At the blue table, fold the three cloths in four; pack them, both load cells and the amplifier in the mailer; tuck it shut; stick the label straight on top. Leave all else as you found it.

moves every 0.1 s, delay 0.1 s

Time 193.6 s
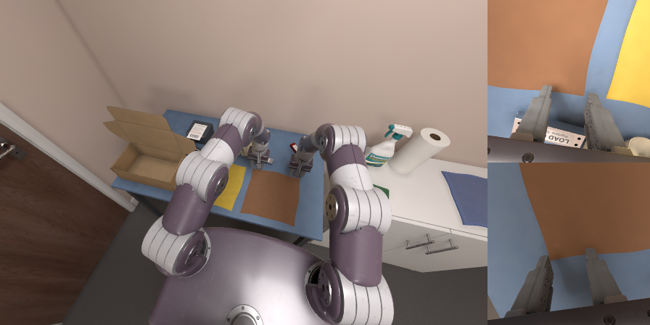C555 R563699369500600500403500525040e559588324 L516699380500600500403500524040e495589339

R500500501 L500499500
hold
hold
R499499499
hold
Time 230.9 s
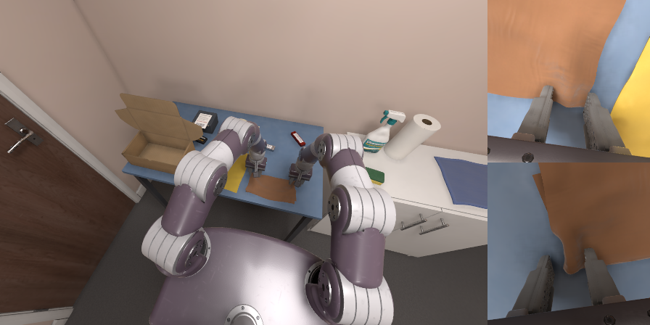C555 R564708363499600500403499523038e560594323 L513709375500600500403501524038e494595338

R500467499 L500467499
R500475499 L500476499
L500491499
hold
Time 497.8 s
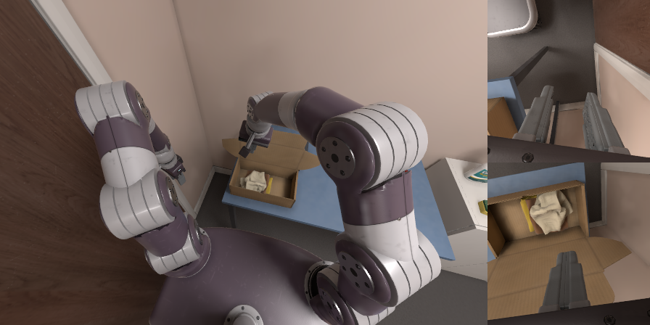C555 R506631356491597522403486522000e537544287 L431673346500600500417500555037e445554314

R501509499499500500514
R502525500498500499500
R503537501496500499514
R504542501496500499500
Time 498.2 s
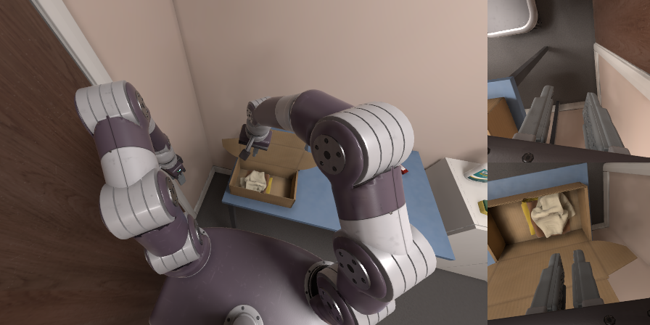C555 R506638356492598520403488522026e535546290 L431672346500600500417500555037e444554315

R504542501496500499514
R503541500496501498500
R503540500496501498512
R503541500495500499500
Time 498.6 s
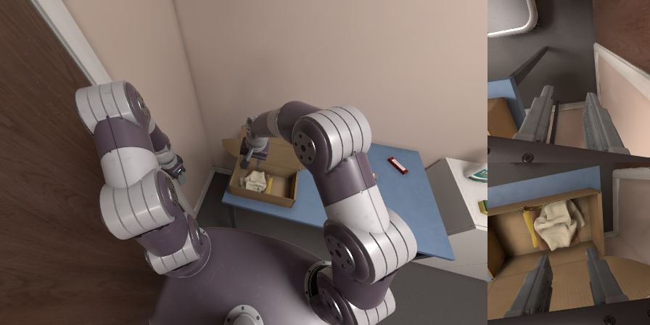C555 R507656357495599513403492524053e532555299 L431672346500600500417500555037e445554314

R503541502495500500508
R503541503496500500500
R503541503496500499508
R503540503495500499500
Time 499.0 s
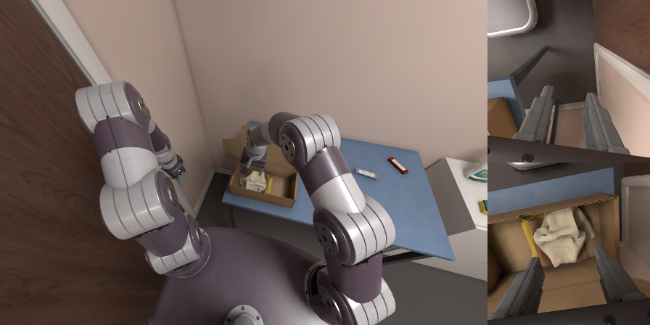C555 R508674358496600505403495524069e530566308 L431672346500600500417500555037e445554314

R502531502496500500500
R502515500
hold
hold
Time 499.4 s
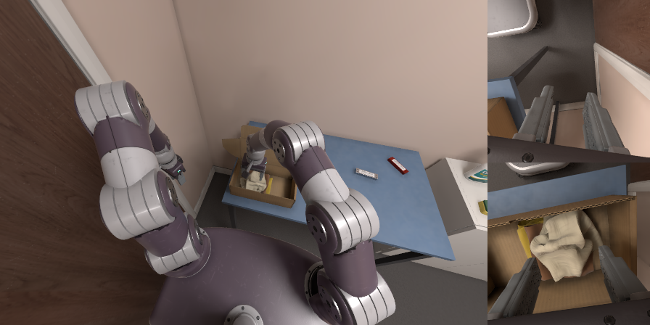C555 R509684359496600500403496525070e528577314 L431673346500600500417500555037e445554314

hold
hold
R498511504500500499491
R496522508500500498482
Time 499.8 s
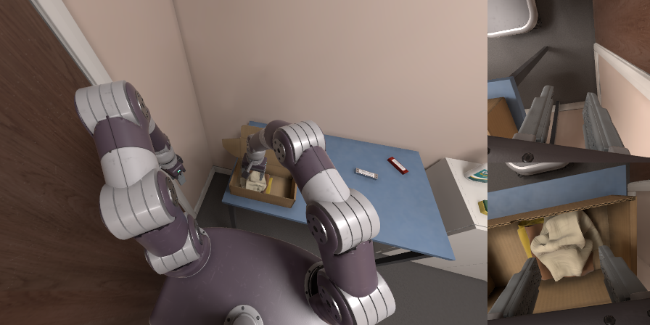C555 R509684360496600501403496525067e528577314 L431672346500600500417500555037e445554314

R496527509500500498500
R496525508500500498500
R498516504
R499505501
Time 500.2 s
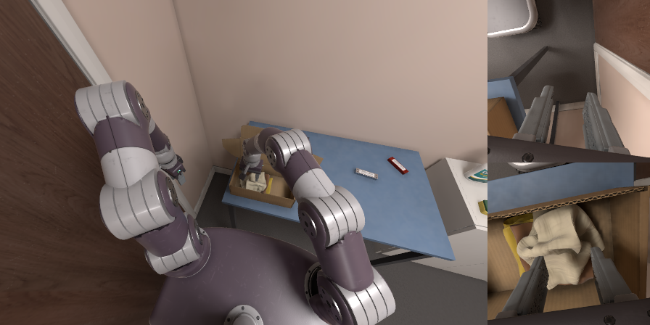C555 R507694363500600500403500525052e526587318 L431672346500600500417500555037e445554314

hold
hold
R501509493500500500503
R501519488
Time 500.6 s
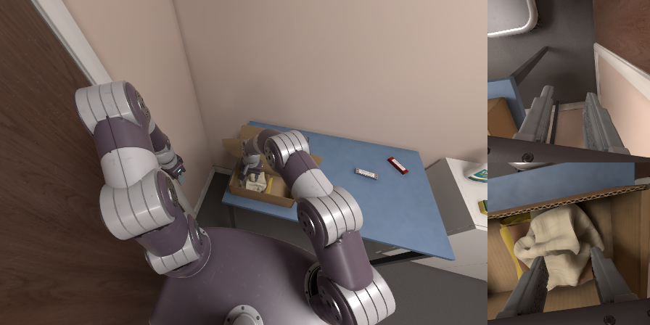C555 R507696364500600500403500525052e525589319 L431672346500600500417500555037e445554314

R501523488
R501520493
R501518496
R501515498
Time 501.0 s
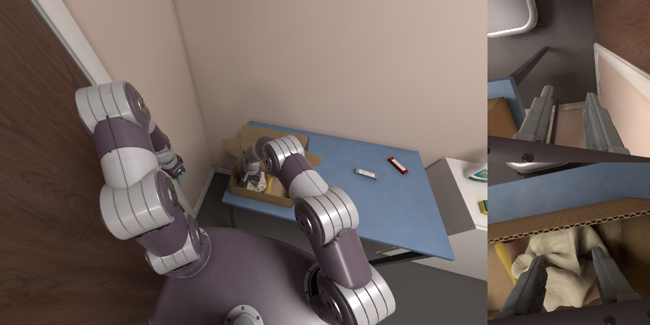C555 R507705360500600500403500525055e524594319 L431672346500600500417500555037e445554314

R500508499
R500502499
hold
R501499498500500500487
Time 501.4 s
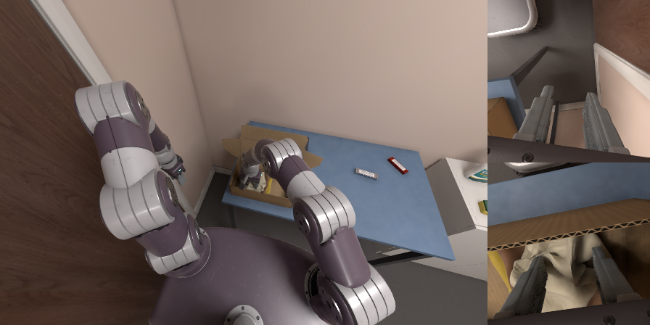C555 R507709360500600500403500525055e524597320 L431672346500600500417500555037e445554314

hold
hold
hold
R501499499501500500490
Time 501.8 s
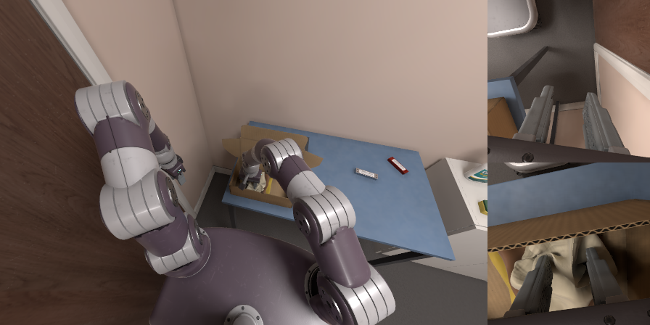C555 R507709360500600500403500525042e524597320 L431672346500600500417500555037e445554314

R501499499501500500490
R501499499500500500497
hold
hold
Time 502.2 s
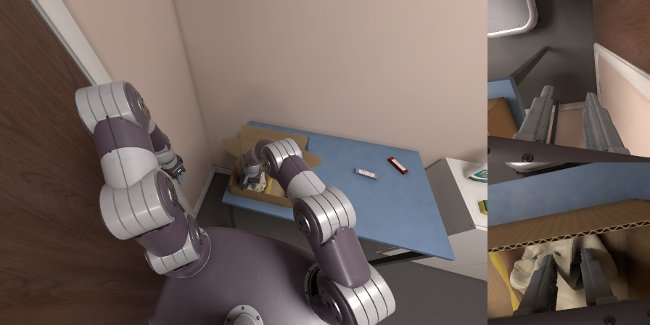C555 R507709360500600500403500525029e524597320 L431672346500600500417500555037e445554314

R500499499
R500499499500500500490
hold
R501499499500500500497
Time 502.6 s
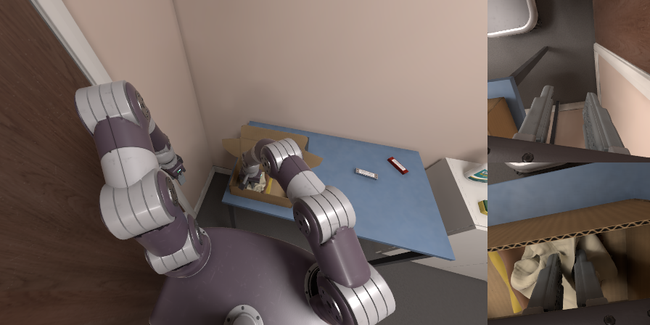C555 R507709360500600500403500525019e524597320 L431672346500600500417500555037e445554314

hold
R501499499500500500492
R500499499500500500492
hold
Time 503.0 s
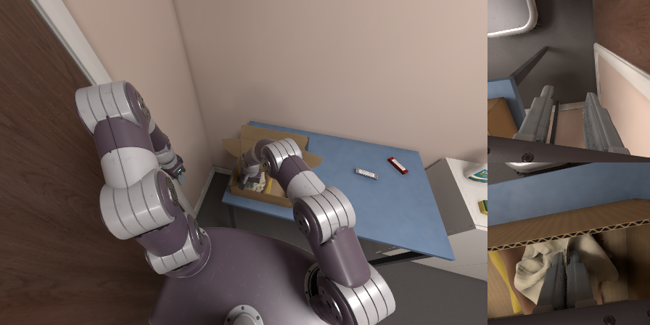C555 R507709360500600500403500525006e524597320 L431672346500600500417500555037e445554314

hold
R501499499
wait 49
R501490499
R501481499501500501500
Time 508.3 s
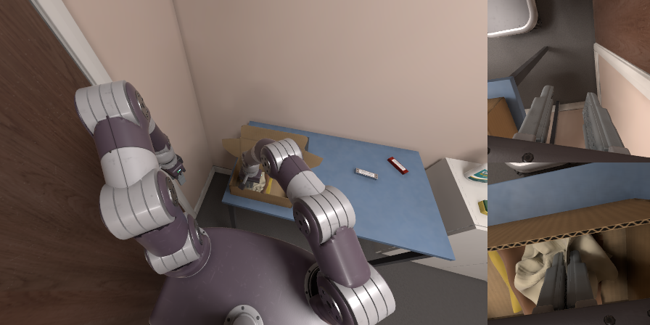C555 R507709360500600500403500525006e524597320 L431672346500600500417500555037e445554314

R501474499502500501500
R502471498502500501500
R503468498502500502500
R503469497503500502500
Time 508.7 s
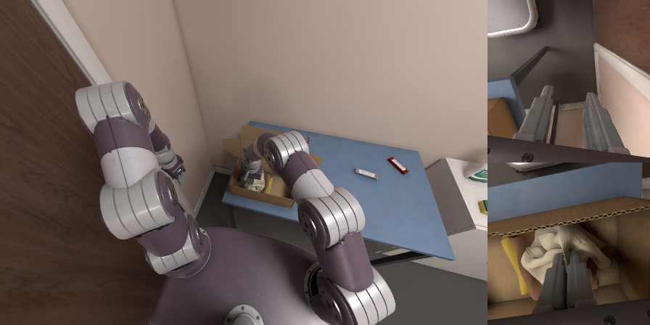C555 R507698360499600502403498525006e525588318 L431672346500600500417500555037e445554314

R502479498
hold
hold
hold
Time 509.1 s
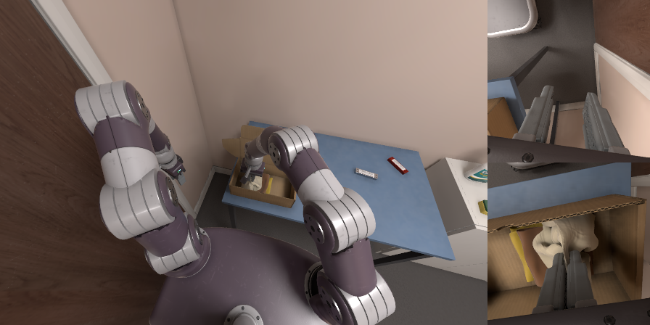C555 R508691360497600505403496524006e526580315 L431672346500600500417500555037e445554314

hold
hold
R501484498501500500500
R501468499502500501500
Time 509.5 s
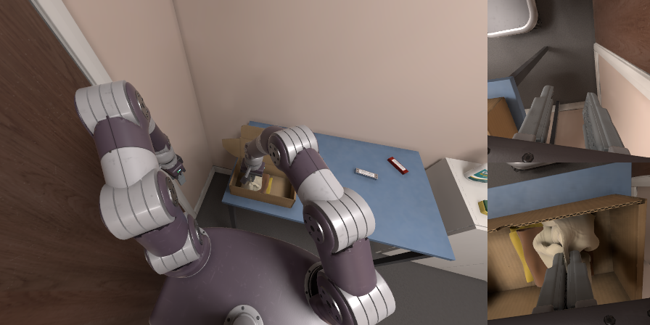C555 R508691359497600505403496524006e526581315 L431672346500600500417500555037e445554314

R501461499503500501500
R502461498503500500500
R501462498503500500500
R501462499503500501500
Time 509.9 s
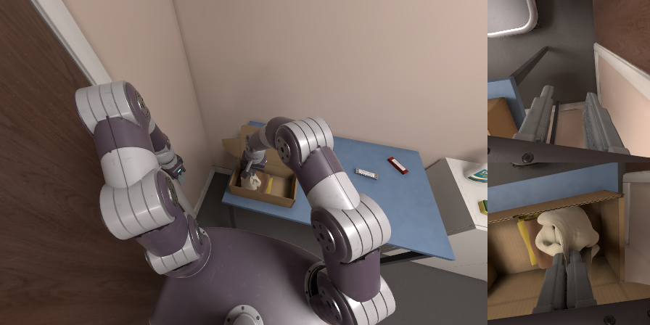C555 R508675359497600509403495524006e528570310 L431672346500600500417500555037e445554314

R501462499503500501500
R501462498503500501500
R499462496503500501500
R499462495503499501500
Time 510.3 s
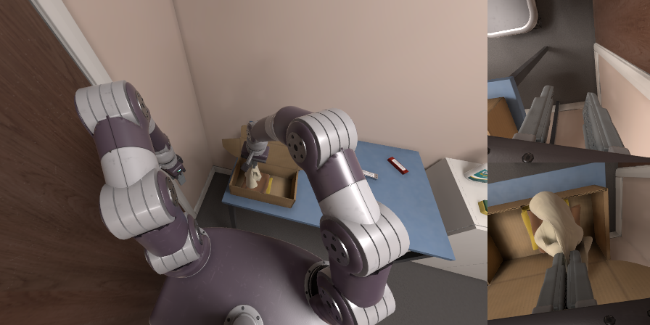C555 R508659359495599514403492524006e531559303 L431672346500600500417500555037e445554314

R499462496503499501500
R498462496503500502500
R498463495503500502500
R498463495503499502500
